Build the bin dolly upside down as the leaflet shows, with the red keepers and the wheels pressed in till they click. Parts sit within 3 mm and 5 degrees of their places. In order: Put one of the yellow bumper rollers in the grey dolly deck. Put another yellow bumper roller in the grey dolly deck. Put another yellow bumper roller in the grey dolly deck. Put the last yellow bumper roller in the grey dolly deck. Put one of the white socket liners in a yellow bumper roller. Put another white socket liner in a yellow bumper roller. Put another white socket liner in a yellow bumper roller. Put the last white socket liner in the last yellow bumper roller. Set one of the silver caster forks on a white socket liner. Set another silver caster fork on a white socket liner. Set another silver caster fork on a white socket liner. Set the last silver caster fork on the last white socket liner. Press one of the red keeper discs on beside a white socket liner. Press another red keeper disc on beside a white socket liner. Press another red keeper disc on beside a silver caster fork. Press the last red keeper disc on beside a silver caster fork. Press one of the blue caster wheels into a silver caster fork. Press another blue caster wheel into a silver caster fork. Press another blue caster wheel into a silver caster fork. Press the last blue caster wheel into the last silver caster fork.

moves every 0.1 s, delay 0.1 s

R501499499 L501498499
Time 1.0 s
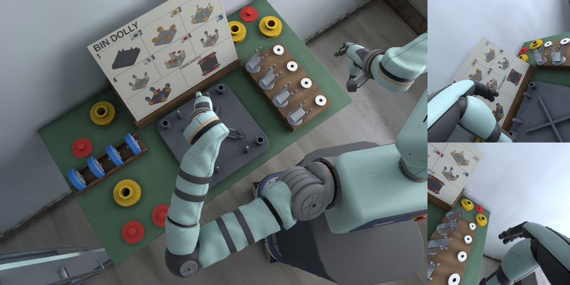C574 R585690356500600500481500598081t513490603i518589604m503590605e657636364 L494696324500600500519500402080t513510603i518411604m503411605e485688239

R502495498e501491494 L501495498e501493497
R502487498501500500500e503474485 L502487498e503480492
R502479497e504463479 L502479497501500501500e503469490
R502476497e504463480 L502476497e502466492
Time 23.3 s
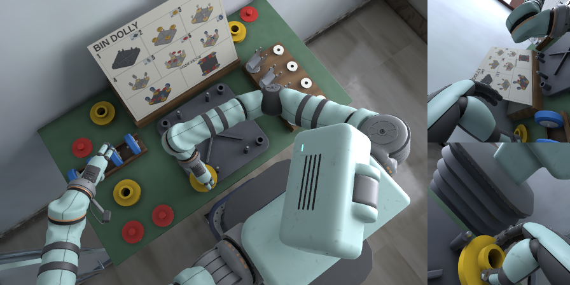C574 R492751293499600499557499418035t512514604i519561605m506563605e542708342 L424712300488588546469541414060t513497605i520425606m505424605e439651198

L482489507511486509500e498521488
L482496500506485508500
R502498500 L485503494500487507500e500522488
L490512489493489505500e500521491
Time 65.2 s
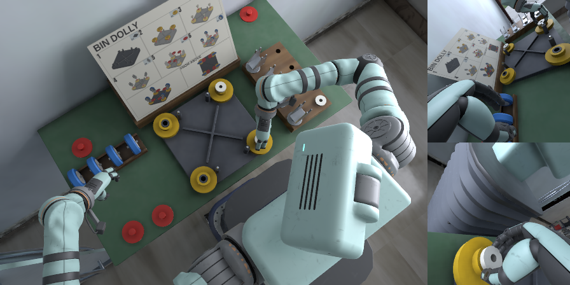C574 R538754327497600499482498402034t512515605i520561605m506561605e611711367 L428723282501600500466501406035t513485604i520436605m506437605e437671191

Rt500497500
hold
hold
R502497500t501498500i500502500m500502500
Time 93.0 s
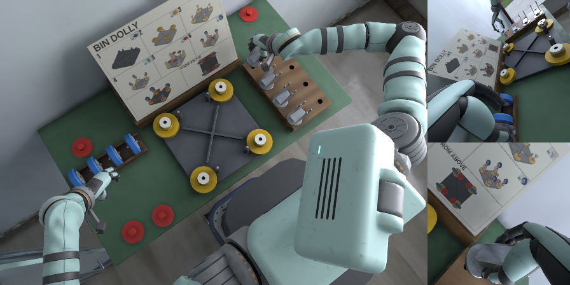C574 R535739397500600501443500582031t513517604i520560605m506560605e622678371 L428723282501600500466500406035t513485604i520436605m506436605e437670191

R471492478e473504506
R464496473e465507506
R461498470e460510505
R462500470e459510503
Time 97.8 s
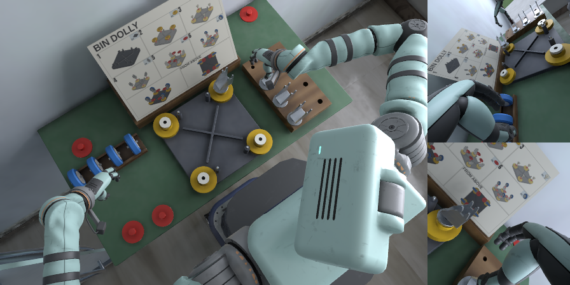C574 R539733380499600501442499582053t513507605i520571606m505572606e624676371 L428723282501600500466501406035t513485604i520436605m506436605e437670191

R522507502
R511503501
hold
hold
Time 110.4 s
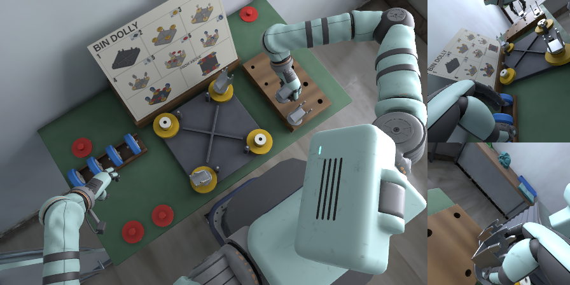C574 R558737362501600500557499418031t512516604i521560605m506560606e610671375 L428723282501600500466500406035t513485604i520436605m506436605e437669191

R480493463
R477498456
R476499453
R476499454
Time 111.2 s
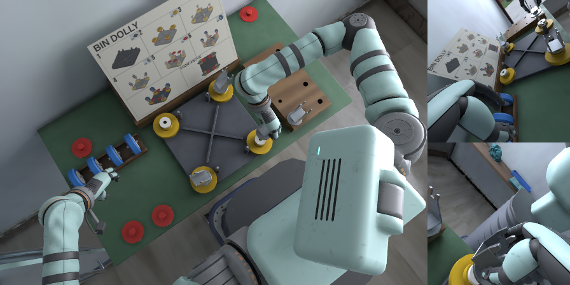C574 R541736329502600500557499418031t512516604i521560605m506560606e590676375 L428723282501600500466501406035t513485604i520436605m506436605e437669192

hold
R501498500t504528491
R501499500500500501500
hold
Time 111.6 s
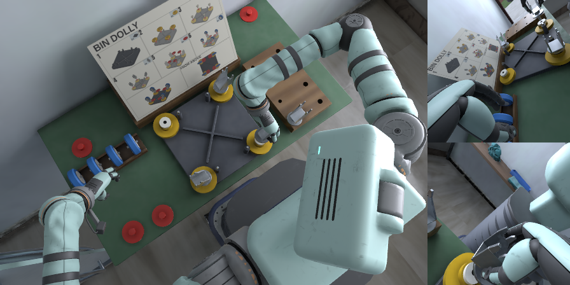C574 R540736327501600500557499418031t513516604i521560605m506560606e588676374 L428723282501600500466500406035t513485604i520436605m506436605e437669192

hold
R501499500498500501500
R501500501497500501500
R502501500
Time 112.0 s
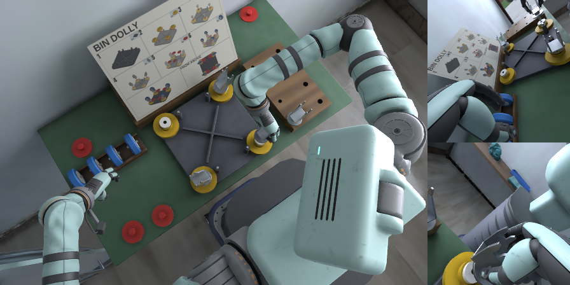C574 R540736328500600498557498418031t514516605i521560605m506560606e588677374 L428723282501600500466501406035t513485604i520436605m506436605e437670191

R502502500
R501503500
R501504499
hold
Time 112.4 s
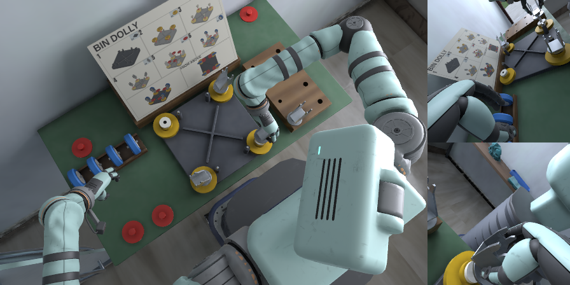C574 R540739328500600497557498418031t514516605i521560605m506560606e589679374 L428723282501600500466501406035t513485604i520436605m506436605e437670191

hold
hold
R502507500 L502504498
R502516500500499501500 L503511495500501500500t500498500i500502500m500502500
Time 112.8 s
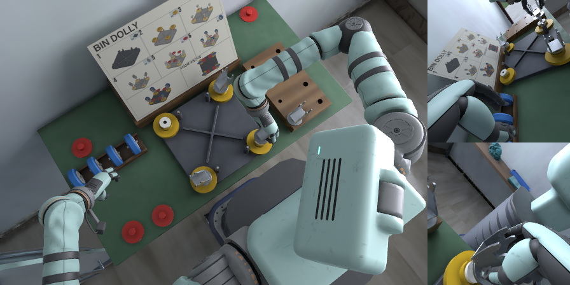C574 R540739328500600497557498418031t514516605i521560605m506560606e589679374 L428723282501600500466501406035t513485604i520436605m506436605e437670191

R501516499 L504521486500503500500t500494500i500503500
R501512499t502521494i498489497m499489496 L506530476500505501500t500499500i500502500
R501506499t500507499i499496499m500496499 L508533468500506501500t500493499i500504500m500504500
R501499500t500499500i500501500m500501500 L509532464500507500500t500502500i501500500m500500501
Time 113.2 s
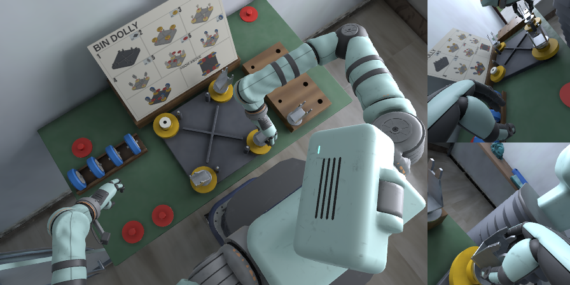C574 R540747327499600497558498419032t514515604i520560605m506560606e589684373 L430736273500600501460501409029t513481604i520439605m506439605e442676185

R501492500t500499500 L510531462499508500500i500499500m500499500
R501486500t500499500i500502500m500502500 L510531463499508500500
R501475500t500499500i500502500m500502500 L508532467499507500500
R502466500t500496500i500506500m500506500 L507532473499506501500
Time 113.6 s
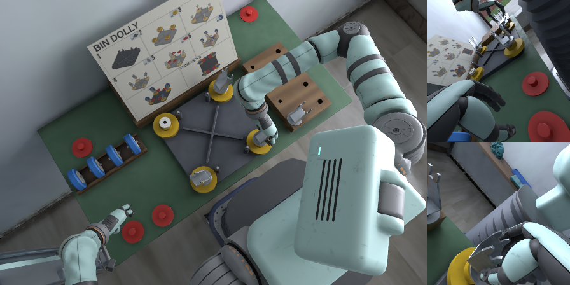C574 R540742327499600497558498419036t514513605i520562605m506562606e589682373 L434749258501600500450501413031t513483604i520438605m506438605e448680178

R505467503t500491500i500510500m500511500 L505525483500504501500
R511473506t499493500m499509499 L504515492
R522483513500500499500t499496500m499505499 L502506498
R532493520501500499500
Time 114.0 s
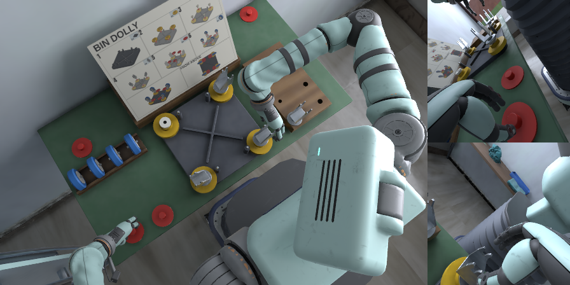C574 R543729330499600497558498419053t513506605i520571605m506572605e592672375 L435759252500600501446500416032t513483604i520438605m506438605e453687175

R539498524
R543501526501500499500t500501500
R542508525
R538515523501500499500
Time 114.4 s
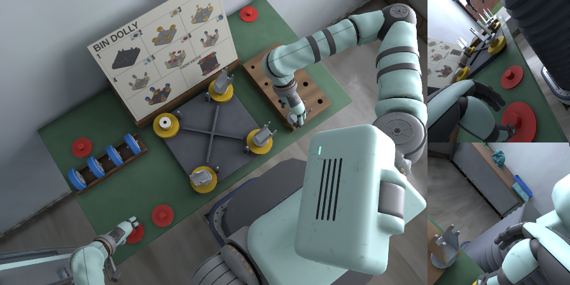C574 R560730341500600499558499418054t513506605i520572605m505572605e609668375 L435760252500600500446500416032t513483604i520438605m506438605e453688175

R529516517
R518513510
R509507505
R503501501
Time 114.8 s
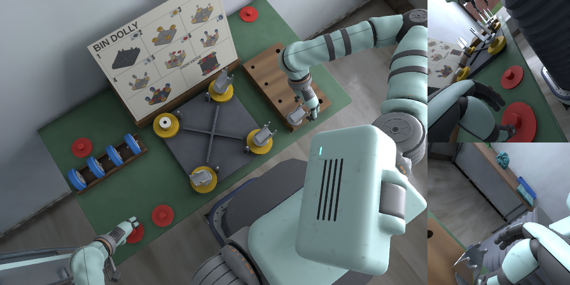C574 R571736347500600499558499418053t513506605i520572605m505572605e622668372 L435759252500600500446500416032t513483604i520438605m506438605e453688175

hold
hold
R501509499
R501519499501501500500
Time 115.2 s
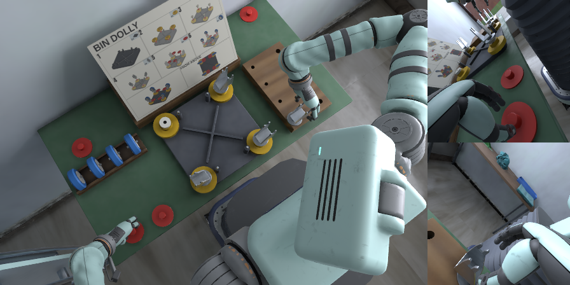C574 R571737347500600499558499418053t513506605i520572605m505572605e622668372 L435760252500600500446500416032t513483604i520438605m506438605e453688175

R500526499
R501530500t500502500i500497500m500497500
R501524500t500507500i500492500m500492500
R501515499t500511500i500488500m500488500
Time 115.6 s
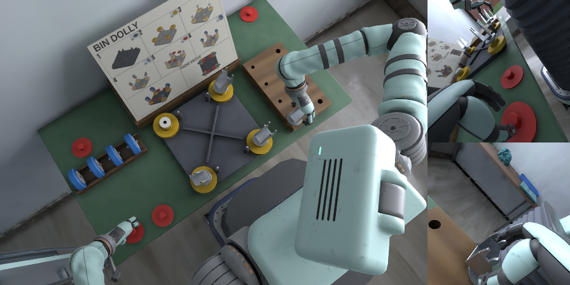C574 R571749347501600500557499418051t513507605i520571605m505571605e621676372 L435760252500600500446500416032t513483604i520438605m506438605e453688176

R501507499t500511500i500488500m500488500
Rt500510500i500495500m500493500
Rt500499500m500499500
Rt501510498i499495499m500496498
Rt502520494i498489497m500491496
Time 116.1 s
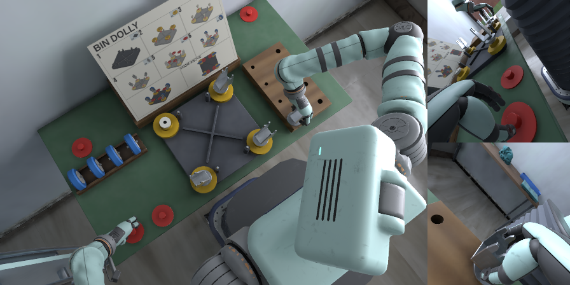C574 R571752347500600500557500418035t513514605i521561606m505561606e620679371 L435760252500600500446500416032t513483604i520438605m506438605e453688175

R501498500t502528491i498486496m499487495
R501493499t502526492
R501485499t502527492i498485496m499486496
R501473499
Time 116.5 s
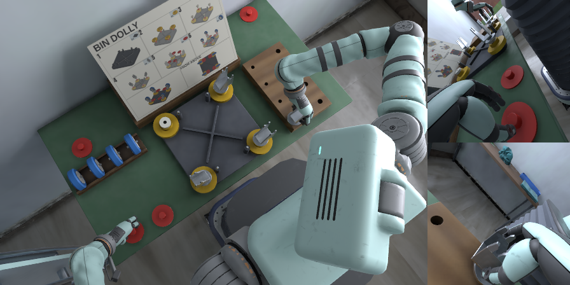C574 R571750347500600500557500418031t513516604i520560605m505560605e620679372 L435760252500600500446500416032t513483604i520438605m506438605e453688175

R500463500
R497459501500503500500
R492462501500507500500
R481473503499515499500
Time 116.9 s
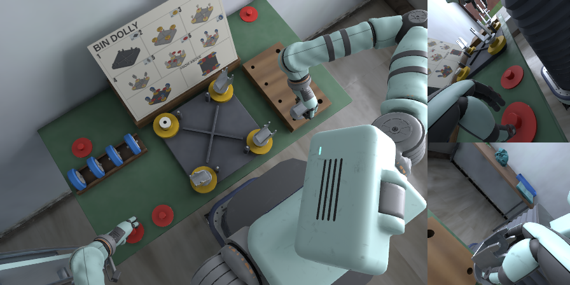C574 R569735348500600501554500416031t513516605i519560605m505560605e622669372 L435759252500600500446500416032t513483604i520438605m506438605e453688175

R472484506499523499500
R466492507500528500500
R463497506500530501500
R462499505500530501500
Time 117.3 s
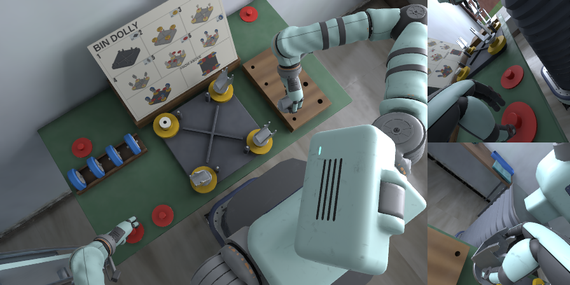C574 R556729350501600500521499402031t513516605i519560605m505560605e618666373 L435760252500600500446500416032t513483604i520438605m506438605e453688176

R462499504501531501500
R462499503501531501500
R462499503500531501500e488502502
R462499502500531501500
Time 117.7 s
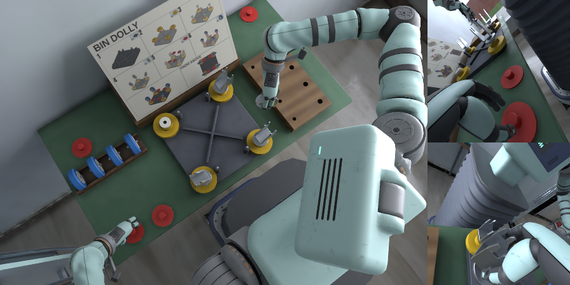C574 R539729352501600499475500403031t513516605i519560605m505560605e613669375 L435760252500600500446500416032t513483604i520438605m506438605e453687175

R462499501501531501500
R462499500501531501500
R461498499501531501500
R461498498501531501500
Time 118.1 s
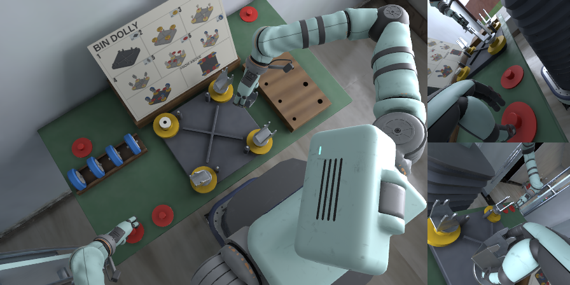C574 R522729352502600500434501425031t513516605i519560605m505560605e606669375 L435760252500600500446500416032t513483604i520438605m506438605e453687175

R462499497500531501500
R462499496500531501500
R462498495501531501500
R462498494501531501500t501527491i499486496
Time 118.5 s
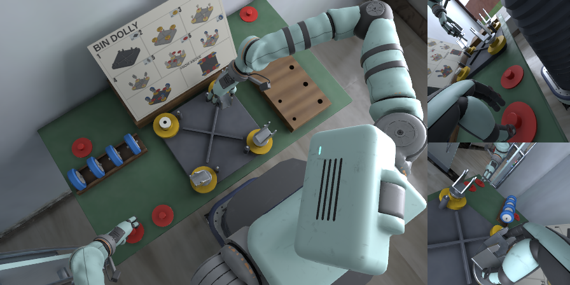C574 R504729351502600499407501464031t513516605i519560605m505560605e595666376 L435760252500600500446500416032t513483604i520438605m506438605e453687175

R462498494501531501500
R462498493501531501500
R462498492501531501500
R462498491501531501500
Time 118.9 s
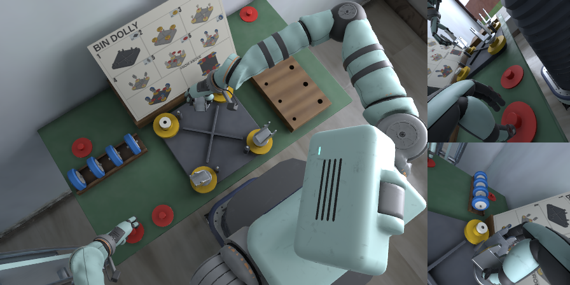C574 R487729348502600499400502510031t512516604i520560605m505560605e578664373 L435760252500600500446500416032t513483604i520438605m506438605e453687175

R462498490501531502500
R463498489501531501500
R464499488501531501500
R465505488502530501500
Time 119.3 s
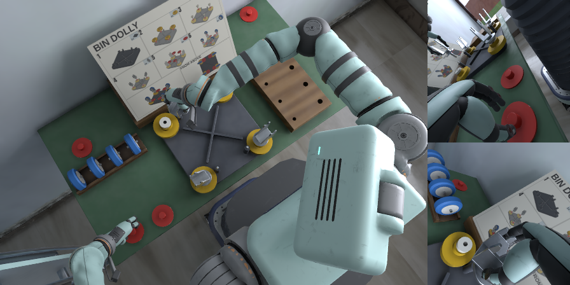C574 R470730344501600498416502554031t512516604i520560605m505560605e558666365 L435760252500600500446500416032t513483604i520438605m506438605e453687175

R468512488502527501500
R477514490501520501500
R487512494501513501500e479509475
R496507497e488504486
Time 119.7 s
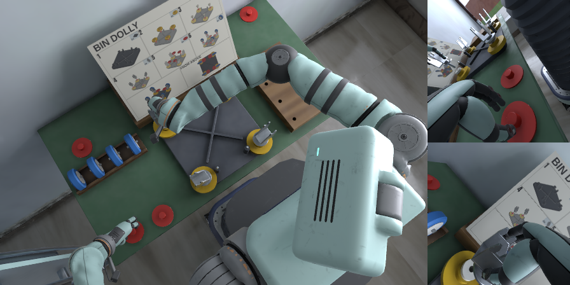C574 R457735339500600499440501580031t512516604i520560605m505560605e540670349 L435760252500600500446500416032t513483604i520438605m506438605e453687175

hold
R502497500500500500500
hold
R501498499
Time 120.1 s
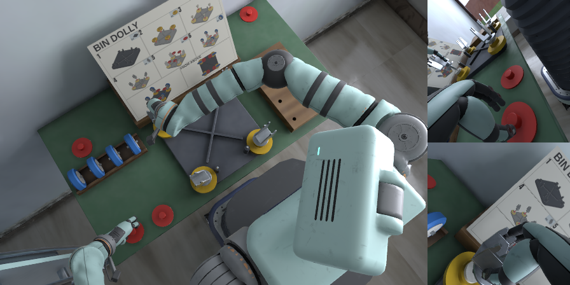C574 R457736339500600499443501582031t512516604i520560605m505560605e538671346 L435760252500600500446500416032t513483604i520438605m506438605e453687175

hold
R501499499501500500500
R501500500502501501500
R501501500502501501500
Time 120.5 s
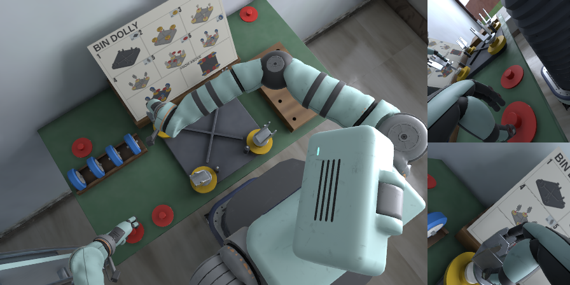C574 R456737339500600500443500582031t512516604i520560605m505560605e538671346 L435760252500600500446500416032t513483604i520438605m506438605e453687175

R501502500
R502503500
R502503499
hold
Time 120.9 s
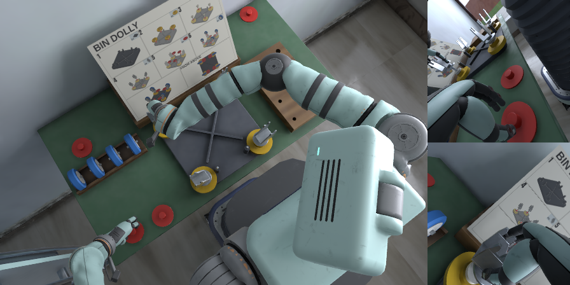C574 R456739339500600502443498582031t511516604i520560605m505560605e537673345 L435760252500600500446500416032t513483604i520438605m506438605e453687175

hold
Rt503527492m500486494
hold
hold
hold
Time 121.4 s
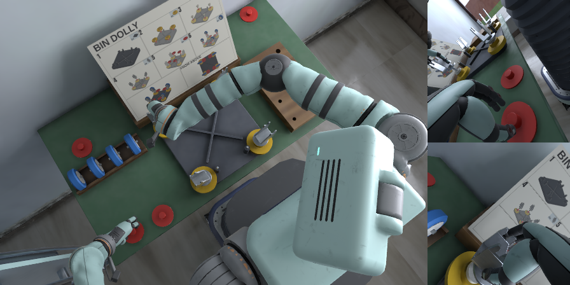C574 R456739339500600502443498582031t512516604i520559605m505560605e537673345 L435760252500600500446500416032t513483604i520438605m506438605e453687175

R501506500t503525493i499487497m500487495 L501507500
R501515500499500500500t502523494i499488497m500488495 L501515500t500498500i500502500m500502500
R502515500t502522495m500489496 L501514500500500500500t500492500i500508500m500508500
R502512501t501517496i499492498m500491497 L501510500t500498500i500501500m500501500
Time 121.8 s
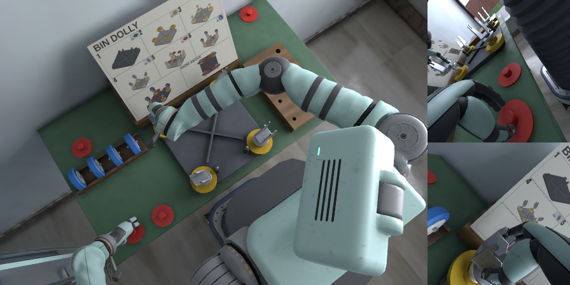C574 R456744339500600501443499582031t512516604i520559605m505560605e537677343 L435764252500600500446500416030t513482604i520439605m506439605e454691177

R502505500t500506499i500497499m500497499 L502505500t500492499i500503499m500503499
R502500499t500500499i500501500m500501500 L502500499500500500500t500498500i500503500m500503500
Rt500499500i500502500m500501500 Lt500497500
Rt500499500i500502500m500502500 Lt500497501i500503501m500504501
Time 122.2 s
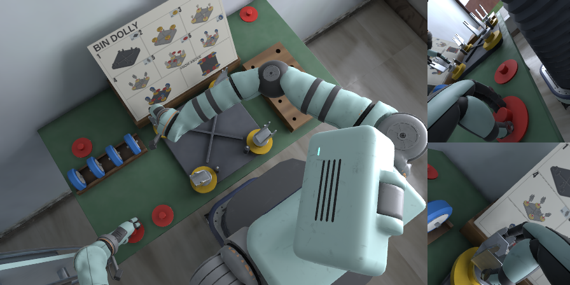C574 R456747339500600501443499582034t512514604i520560605m506561605e537678343 L435766252500600500446500416021t512477604i520443605m506443605e454693177

Rt500498500i500502500m500502500 Li500504500m500504500
Rt500496500i500505500m500506500 Lt501499500i500501500m500501500
Rt501496500i500506500m500506500 Lt501492497i500504498m499503498
Lt502485495i499507498m499506497
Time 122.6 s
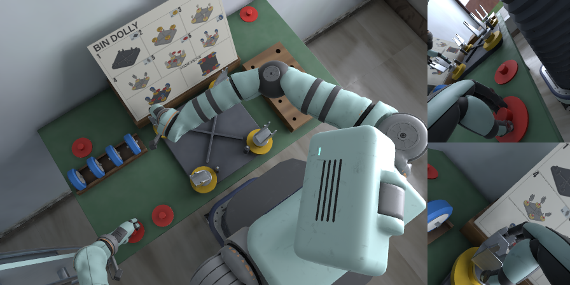C574 R456747339500600501443499582039t512512604i520563605m506564605e537678343 L435766252500600500446500416018t512477605i520446606m506446606e454692177

Rt501499500i500503500 L501500500t502482493i499509497m499508496
R502497500t500499500i500503500m500502500 Lt502483495
R502491500t500497500i500504500m500504500 Li498509497m500508497
R501484500
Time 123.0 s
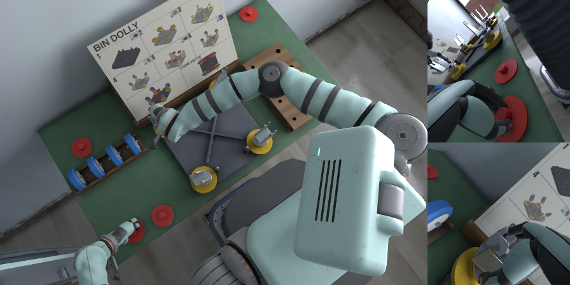C574 R456747339500600501443499582047t513509604i520568605m506568605e537678343 L435766252500600500446500416014t512474604i520447605m505447604e454693177

R501472500 Lt502484494
R501460500 L501498500
R503454501500499500500e503471509 L502493500500501500500
R507453502t500504500i500497500m500497500e506469511 L504486502500503500500
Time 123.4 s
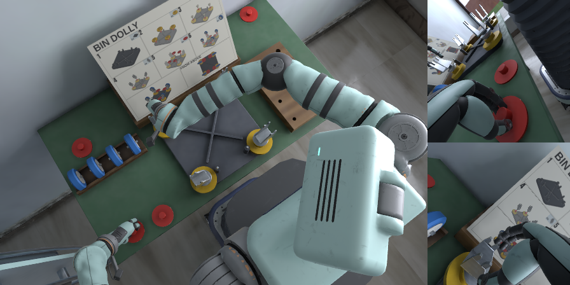C574 R456735339500600501443499582052t513507604i520571605m506572605e538671346 L435766252500600500446500416014t512474604i520447605m505447605e454693177

R518458506500496500500t500506500i500495500m500495500e517472520 L513475508500507500500
R531465511500493500500t500506500i500495500 L522466514500513500500
R543478515500490500500t500505500i500495500m500495500 L528462519500518500500
R550490518499488499500t500502500i500499500m500499500 L532463522500520500500
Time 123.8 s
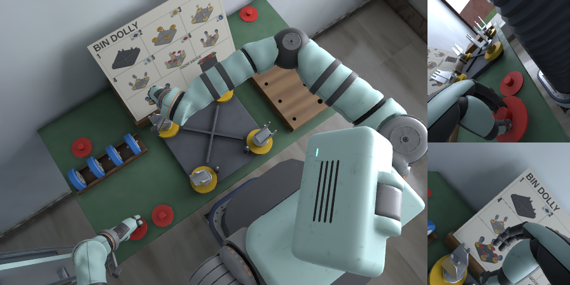C574 R463718342499600501438498579044t513511604i520567605m506568605e545659355 L440757255500600500437500422014t513474604i520447605m505447605e450686178

R553496519499488499500t500508500i499496500m500496500 L533464523500521500500
R554499518499488499500t500499500i499500500m499500500 L533465523500521499500
R553500518500487499500t500506499i500496499m500496499 L533465523500521499500
R553500518500487499500t500499500i500499500m500499500 L533466523500521499500
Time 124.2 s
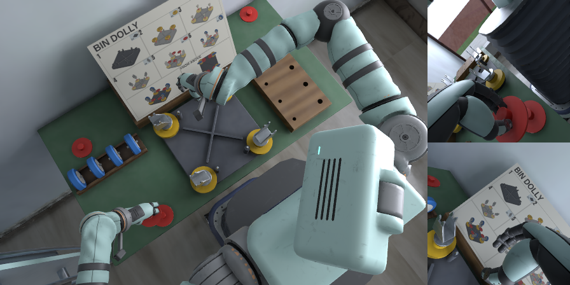C574 R485715350499600500425499566036t513516604i520564605m506565605e568656370 L453741266500600499416499446014t513474604i520447605m505447605e442680186

R554500518499487499500 L535469524500523499500
R554500519499487499500 L538473526501524499500
R554500519500487500500 L541482528501526499500t501484495
R554500519500488500500 L542491529500527500500
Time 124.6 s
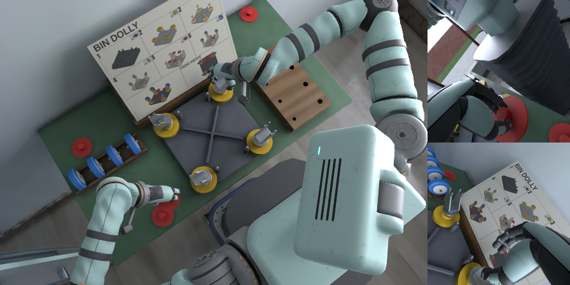C574 R508715358499600500413499550035t513516604i520563605m506564605e597657376 L468728276500600500403500477014t513474604i520447605m505447605e434683203

R553500519499488499500 L543495530500527500500
R553500518499487499500 L543497530500527499500
R553500518500487499500 L542500529501527499500e512518574
R553502518500487500500 L541503528501526500500e519515570
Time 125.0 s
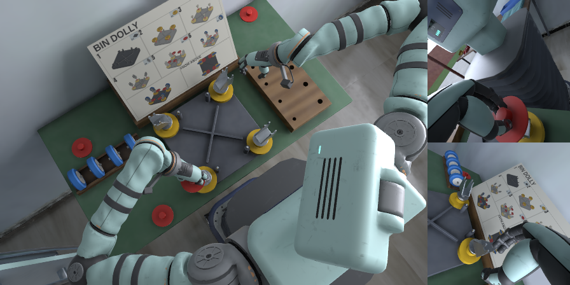C574 R531715367499600500405499532035t513516604i520563605m506564605e625654371 L487727290500600499402500519014t512474604i520447605m505447604e431692235

R553506518499487500500 L534512523501522500500
R552509518499488499500 L526522517501517500500
R549512516500489499500 L514531509501509500500
R544512515501489500500 L505534502501503499500
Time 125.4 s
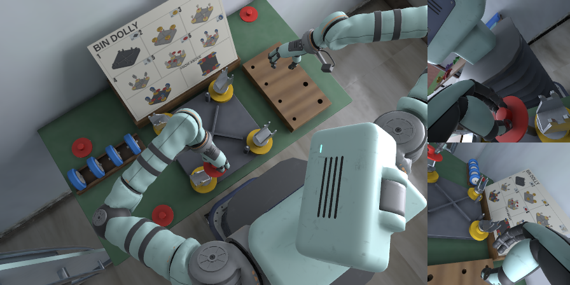C574 R557719376499600499401499512035t513516604i520563605m506564605e647648356 L503734302500600499415500553014t512474604i520447605m505447604e442702260

R532509510500491500500 L500526499
R520505506500494499500 L499516498
R510502503 L499507498
L500501499
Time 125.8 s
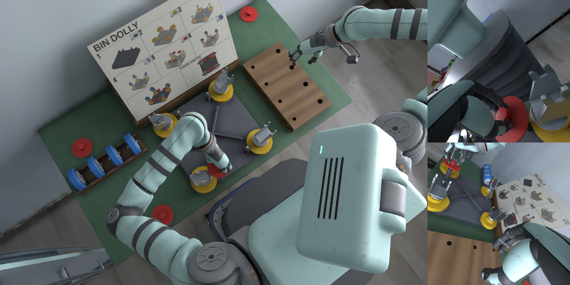C574 R569722381499600499400499501035t513516604i520563605m506564605e651647352 L503745302501600500416501554014t512474604i520447605m505447604e444707258

hold
hold
hold
hold
R499498497 L499499498
